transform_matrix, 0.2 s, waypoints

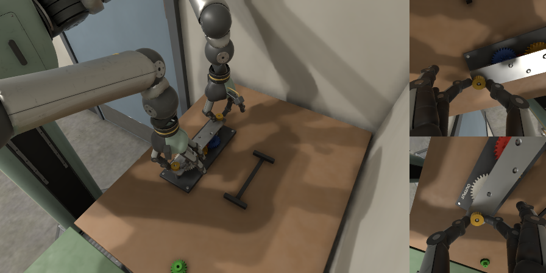R 455 159 928, 1 0 -100, 82 57 1, 23, tips 0 -22 145, 23 78 145, 0 18 147, -23 78 145. L 456 395 927, -1 1 -100, -39 -92 0, 23, tips 0 23 145, 23 -78 145, 0 -18 147, -23 -82 144. Base. Camera 783 -139 1527, -39 53 -75, 83 55 -5
right matrix: -0.569 0.823 0.005 0.455 0.823 0.569 0.004 0.159 0.000 0.006 -1.000 0.928; gripper: 0.023; thumb: 0.000 -0.022 0.145; index: 0.023 0.078 0.145; middle: 0.000 0.018 0.147; ring: -0.023 0.078 0.145
left matrix: 0.922 -0.388 -0.007 0.456 -0.388 -0.922 0.008 0.395 -0.009 -0.005 -1.000 0.927; gripper: 0.023; thumb: 0.000 0.023 0.145; index: 0.023 -0.078 0.145; middle: 0.000 -0.018 0.147; ring: -0.023 -0.082 0.144
base: 0.000 0.000 0.000

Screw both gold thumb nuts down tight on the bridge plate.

right matrix: -0.828 0.561 0.003 0.455 0.561 0.828 0.004 0.159 0.000 0.005 -1.000 0.930; index: 0.023 0.077 0.146; middle: 0.000 0.019 0.147
left matrix: 1.000 -0.014 -0.005 0.456 -0.014 -1.000 0.012 0.394 -0.005 -0.012 -1.000 0.929; thumb: 0.000 0.022 0.145; middle: 0.000 -0.018 0.146
